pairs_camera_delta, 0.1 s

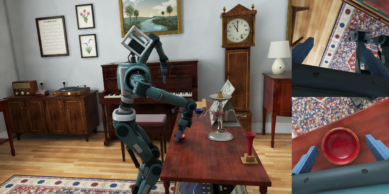R 203 236 1495, -26 91 32, 35 -23 91, 104. L 172 -144 2287, 6 98 20, -2 20 -98, 110. Base. Camera 592, -6 -98 -21

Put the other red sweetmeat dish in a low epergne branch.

R: position x=+0 y=+0 z=+0 rotation rx=+0.0 ry=+0.5 rz=+0.1 grip=-37 | L: position x=+0 y=+0 z=+0 | base forward=+0 left=+0 turn_left=+0.0
